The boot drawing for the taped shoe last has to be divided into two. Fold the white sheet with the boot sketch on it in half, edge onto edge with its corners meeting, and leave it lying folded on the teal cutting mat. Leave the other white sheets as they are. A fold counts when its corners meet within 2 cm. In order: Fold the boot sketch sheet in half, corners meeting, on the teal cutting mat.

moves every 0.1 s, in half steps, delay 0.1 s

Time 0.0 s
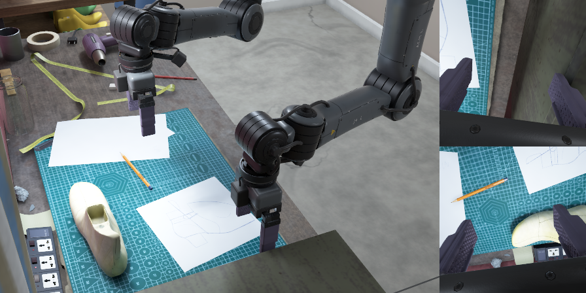C537 R456665491500600500538500408094e510635559 L515685429500600500538500408094e585642485

hold
R500494500 L500494500
R500480500e500482500 L500480500e500482500
R500466500e500464500 L500466500e500464500
R499464499e501458501 L499464499e501458499
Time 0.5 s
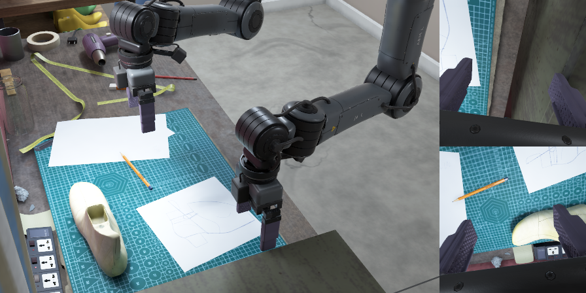C537 R456662491500600500538500408094e510634559 L515682429500600500538500408094e585640485

R500474500e501470501 L500474500e501468499
R501488501 Le500486500
hold
L500498500
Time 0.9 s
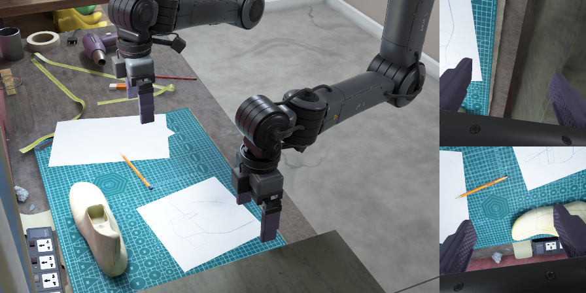C537 R456657491500600500538500408094e510627559 L515678429500600500538500408094e585634485

hold
hold
R503502500 L503502506495508506460
R507506501 L507502513488516513460
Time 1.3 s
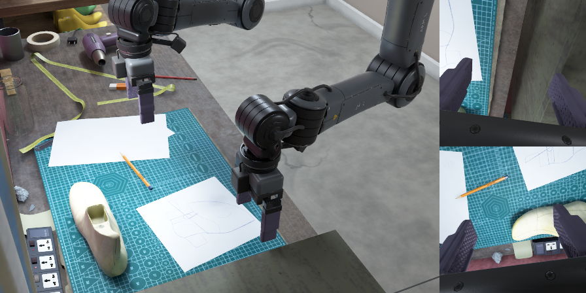C537 R456657491500600500538500408094e510627559 L515677429499600499537500407094e585634485

R513514504 L515506522481526520460
R517520505 L515506528474534525500
R520524505 L514506532471538525460
R521524504 L511506532472536523460e646446410
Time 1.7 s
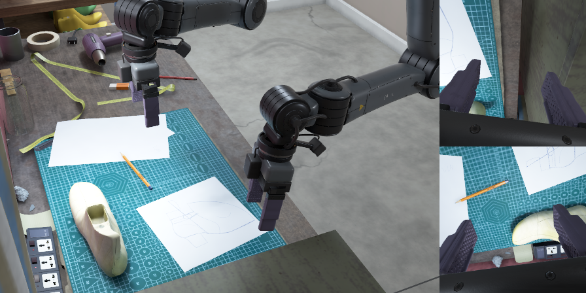C537 R459661492500600500538500408094e512628561 L518679435482597485518488402068e602630488

R520524502 L507506537477534522500e622436376
R517524502 L503510547479532519500e581440370
R517524502 L504512548479532516500e545454403
R517524505 L504514556476532516500e521472446
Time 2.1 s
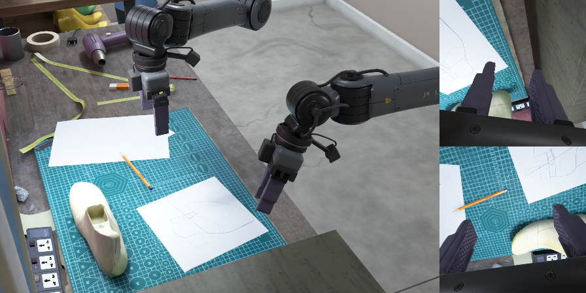C537 R464666492500600500538500408094e515630564 L519680443463590475495472404036e627618463

R520530508 L502520574469536515500e507492487
R524534506 L500522585462540514500e498506523
R524536506 L493524595459542514500e491516547
R526540505 L486524599456540511500e485524557
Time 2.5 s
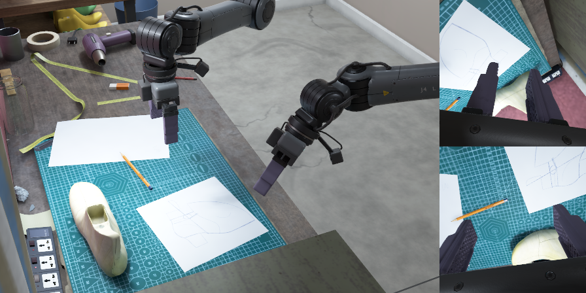C537 R468673494500600500538500408094e518631567 L519685460445577468474448418036e630615458

R526546505 L477524600459538508500e473528560
R526552505501500499500 L470524598463534504500e465528558
R528562505501500496500 L469528600466532501500
R528568505 L466528603468532502500
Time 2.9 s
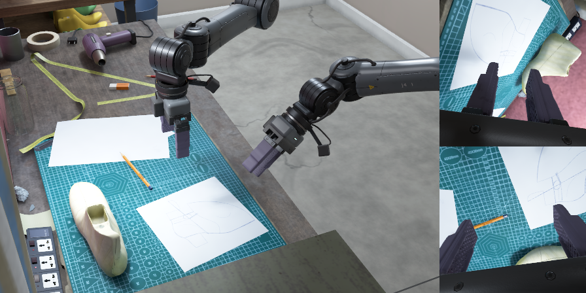C537 R474684495501600501538501408094e521632571 L514690482432564464458426447036e624621471

R527568506501500496500 L469526597472530501500
R524562504501500496500 L471524586475526501500
R518546501500500497500 L476518563482520502500
R513532501 L484512543489512500500
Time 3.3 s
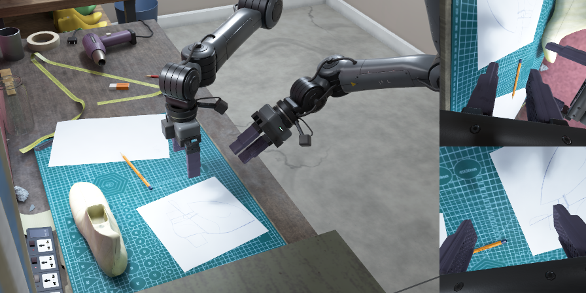C537 R480698496504600502538500408094e523633572 L508696502424555467451417474036e614626483

R506518500 L494506521496506499500
hold
hold
L500500500500500500500
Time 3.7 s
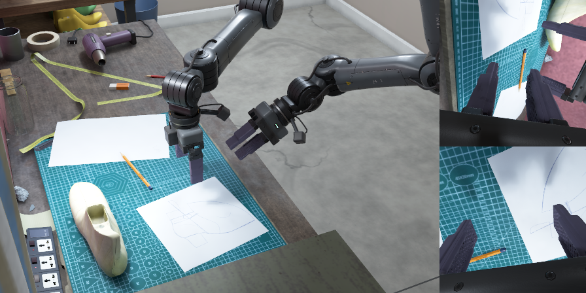C537 R481701496504600502538500408094e524633572 L506697506422555468450416479036e611627486

R501500501501500499500
hold
hold
B500500501
B499503510
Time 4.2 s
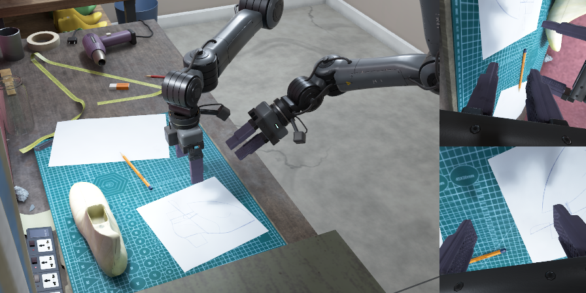C537 R481701496505600502538500408094e524633572 L506697507422554468450416479036e611627486

B498508527
B498514543
B497516552
B497516550
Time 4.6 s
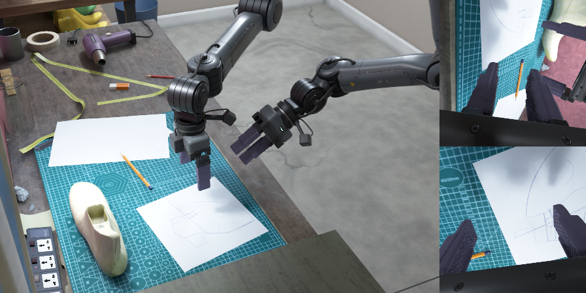C537 R486701488505600503545500411094e523633566 L510697500425555463451416475036e616627487

B498512539
B499506520
hold
hold
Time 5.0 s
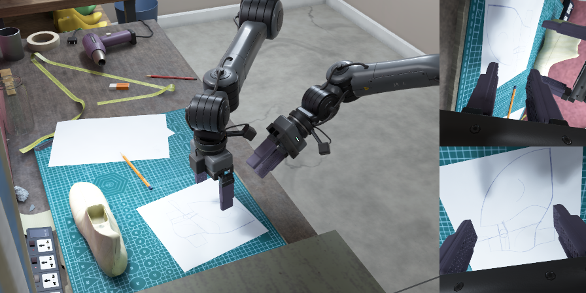C537 R496701473504600503555500417094e523633556 L518697489430555454454416470036e625627489

hold
hold
hold
L500500500
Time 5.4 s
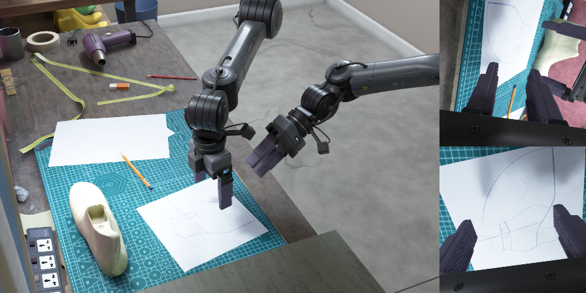C537 R495701474504600503555500416094e523633557 L518697490430554454454416470036e625627489

hold
hold
R500512500 L500512500
R500526500 L500526500
R499540499 L499540499
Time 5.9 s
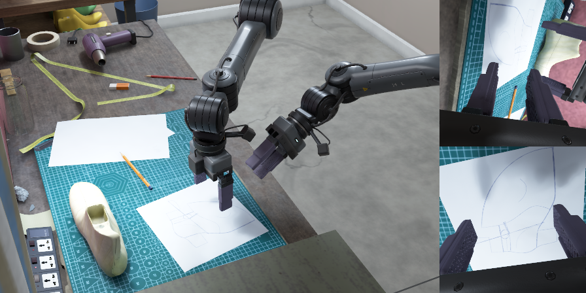C537 R495703474504600503555500416094e523633557 L518699489430554454455416470036e624627489

R499546499 L499548499
R499542499 L500542500
R500530500 L500530500
R500516500 L500516500
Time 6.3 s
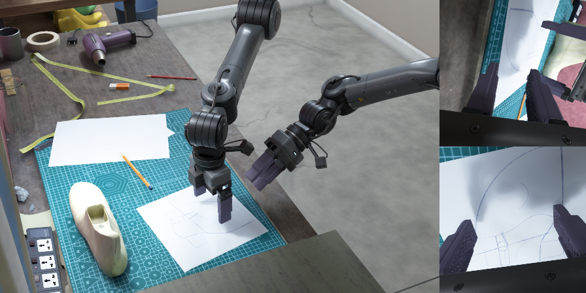C537 R495712474505600503555500416094e521632554 L518708489430554454455416470036e620628490

L500506500
hold
hold
R500502503
R500510503
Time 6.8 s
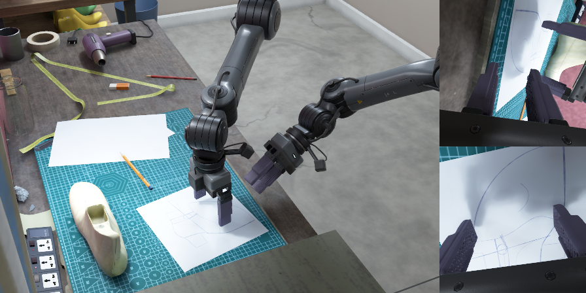C537 R495714474504600503555500416094e521632554 L518709489430554454455416470036e619629490

R500518503
R500520500
R499514499
R499502499
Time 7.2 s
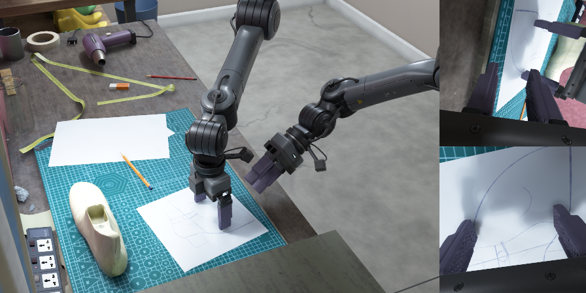C537 R495717474504600503555500416094e521632553 L518709489430554454454416470036e619629490

R500498500
R501502501
hold
R500502500
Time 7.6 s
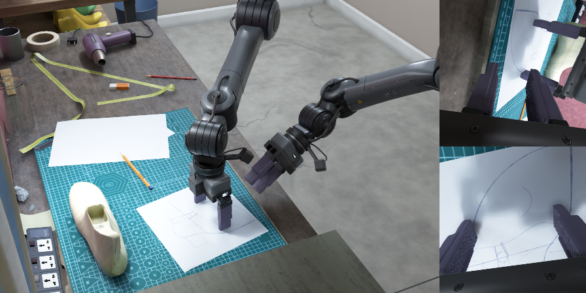C537 R495717474504600503555500416094e521632553 L518709489430555454454416470036e619629490

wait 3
R500504500
hold
hold
R500506500500500500500
hold
hold
R500504500500500500497
hold
hold
R500504500500500500508
R500504500500500500497
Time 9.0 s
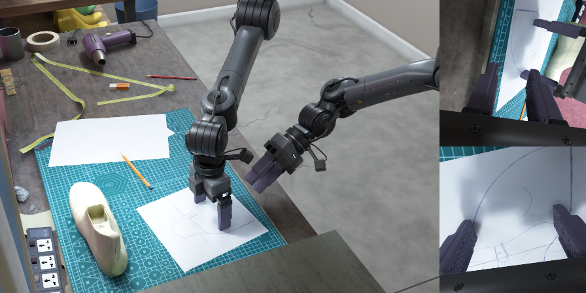C537 R495718474504600503555500416092e521632553 L518709489430554454454416470036e619629490

hold
hold
hold
R500504503500500500496
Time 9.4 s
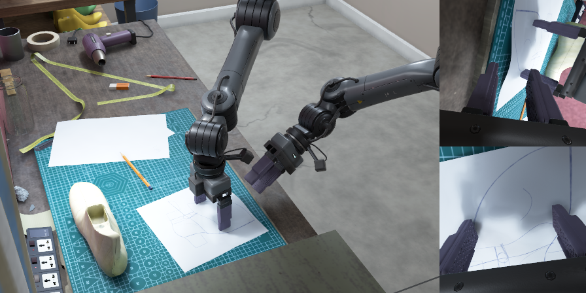C537 R495718474504600503555500416089e521632553 L518709489430554454454416470036e619629490

hold
R501506501500500500497
hold
R501506501501500499497
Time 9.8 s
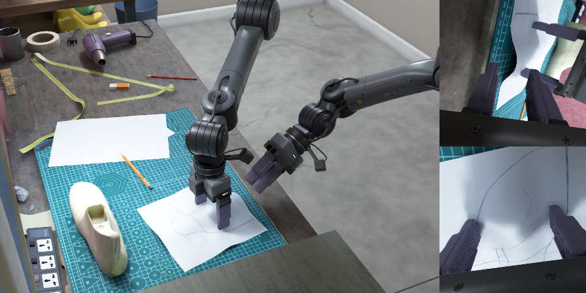C537 R495718474504600503555500416085e521632553 L518709489430554454454416470036e619629490

hold
hold
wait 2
L488506492
L475512482
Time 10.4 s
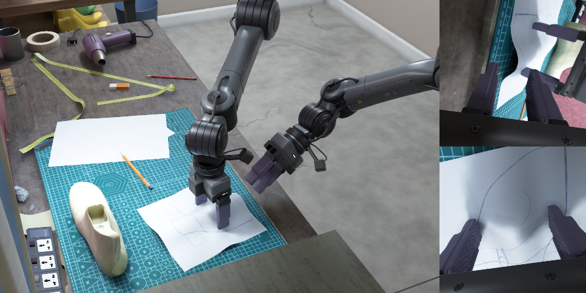C537 R495718474504600503555500416083e521632553 L518709489430554454454416470036e619629490

L465510476
L463506476
L467502480
L475500482
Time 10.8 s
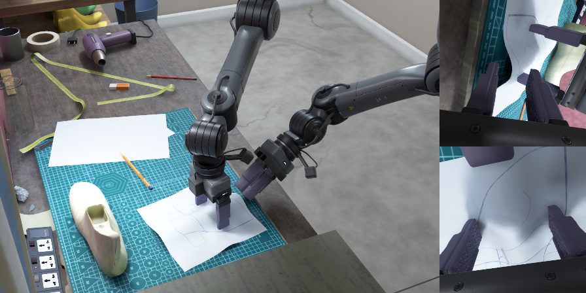C537 R495718474504600503555500416083e521632553 L511711485430554454455416470036e613630489

L488500489
hold
L501502501
hold
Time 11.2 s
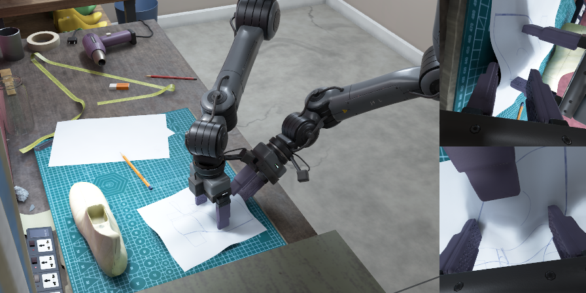C537 R495718474504600503555500416083e521632553 L507711482430554454455416470036e611631488

hold
L501500499500500500464
hold
L501500501
hold
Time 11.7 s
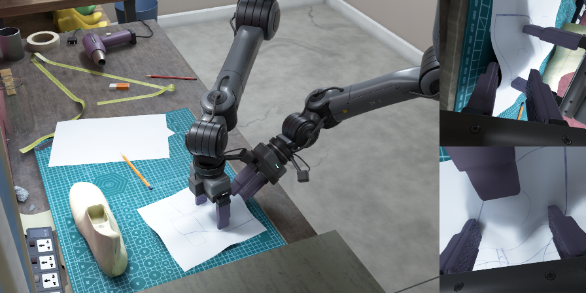C537 R495718474504600503555500416083e521632553 L507711482430554454455416470036e611631488

hold
hold
hold
hold
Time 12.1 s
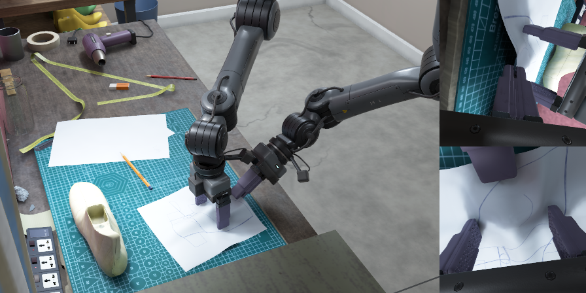C537 R495718474504600503555500416083e521632553 L507711482430554454455416470002e611631488

R500502503500500500500
R496492502499500501500 L501502501
R492478500497500503500 L501504501
R489468500497500503500 L500506500
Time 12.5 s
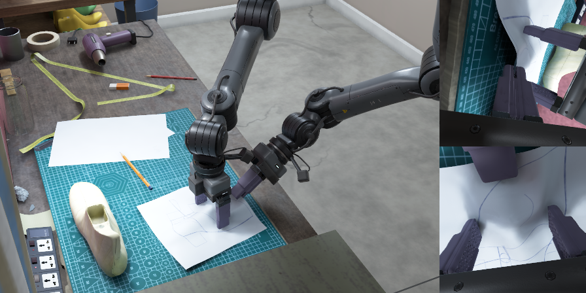C537 R494717474504600502555500416082e521632554 L507712482430555454454416470002e611631488

R490468502497498503500 L499506499499498499500
R494482500
L500502500500500500500
R500500500
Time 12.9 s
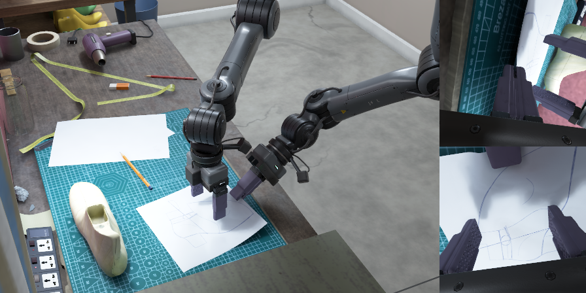C537 R492711475502600500556499417082e521633557 L507713482430555453454416470002e610631489

hold
R500500500
R496500502499500501464
R482492505495490509500
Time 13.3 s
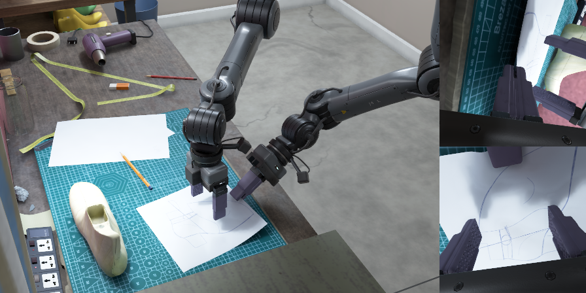C537 R492711475502600501556499417082e521633557 L507713482430555454454416470002e610631488

R464484512489478514500
R445480517484466520500
R434482520481456523500
R435488519478448520500
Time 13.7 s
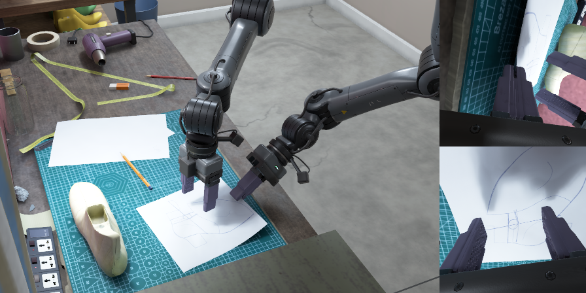C537 R485708477492599492568500426061e517634565 L507713482430555454454416470002e610631488

R441496516476442513500
R448500511475436509500
R451500508472430509500e466492534
R458504504472426504500e445488517
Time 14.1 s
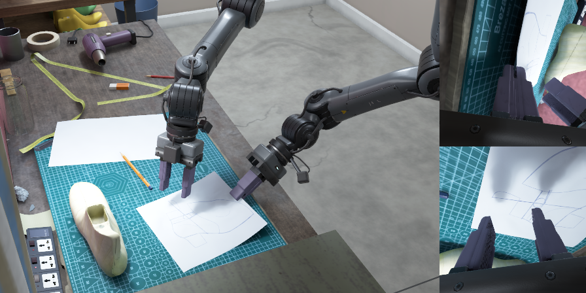C537 R472706480488595470593500463046e512633577 L507713482430555454454416470002e610631488

R465508502472426498500e428482495
R473514497471428492500e419476473
R480520495473430491500
R484524493476440494500
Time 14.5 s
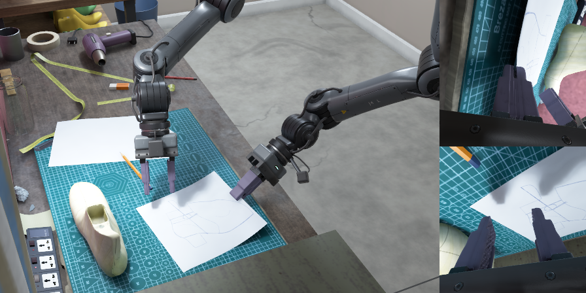C537 R464708481511586450598498518046e498630577 L507713482430555453454416470002e610631489

R487524493480454495500
R496516496490476496500 Le492504485
Le488508469
Le483508465
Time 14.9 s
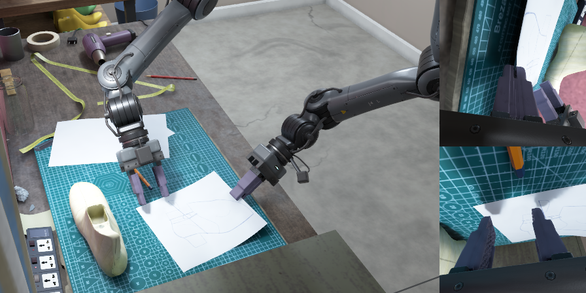C537 R461713480532577445586500550046e483622564 L507713482430555454454416470002e610632487

R500502503 Le482508467
R499506501500498500500 L499498499503500497500e488506469
R499512499500496500500 L497494497507500490500e501504473
R500514497499494501500 L493488496511502483500
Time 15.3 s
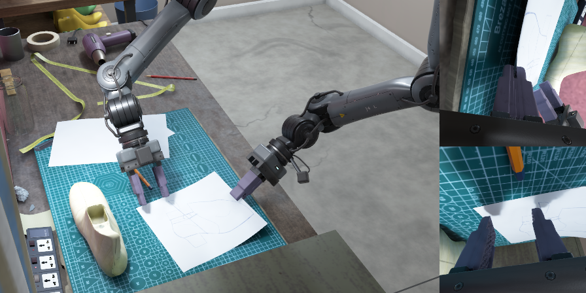C537 R461713480533577446586499551046e482622563 L507713482431555454454417470002e606633480

R499512499 L491484495516502477500
R499508501500498500500 L488478492520502473500
L486476492523502470500
L483476489525502468500
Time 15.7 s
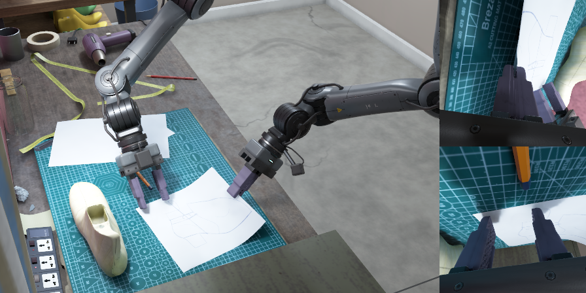C537 R461715480534577446584500554046e481620560 L506709481441571462440430461002e608633474

L481474488526502467500
L478472485526502467500
L474474484526502467500
L470476482525502468500
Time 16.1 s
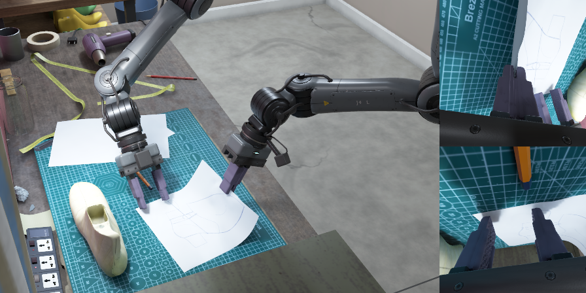C537 R461715480535577446584500554046e481620559 L501703479460589478425455451002e605634472

L467478480523500470500
L467482477525500471500
L467484477523502472500
L465488478519502474500
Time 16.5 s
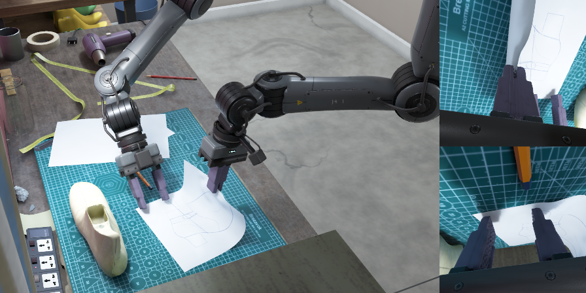C537 R461715480535577446584500554046e481620559 L494698474482598495417482446002e592635475

L464490477515500478500
L467494480512500484500
L473498482507500490500
L478498488
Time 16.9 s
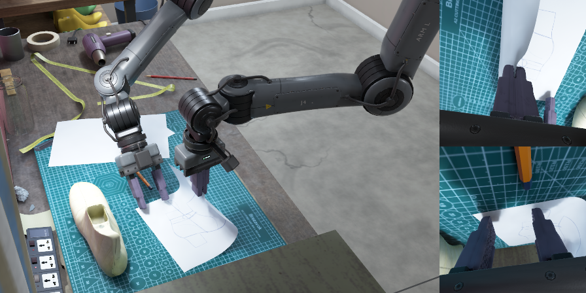C537 R461715480535577446584500554046e481620559 L487696469499600508416503446002e576633477

L490500493
hold
L500500500
hold
